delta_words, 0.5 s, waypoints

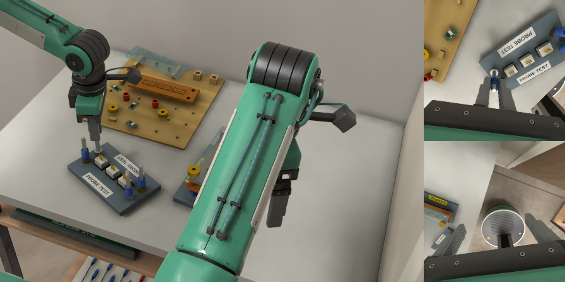R 107 617 565, 0 100 0, 15 0 -99, 110. L -216 833 914, -1 100 0, 1 0 -100, 15. Base. Camera 917, 3 68 73, 100 -5 0

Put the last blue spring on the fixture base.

L right 1 down 35 tipaway 0 close 3 B500500500
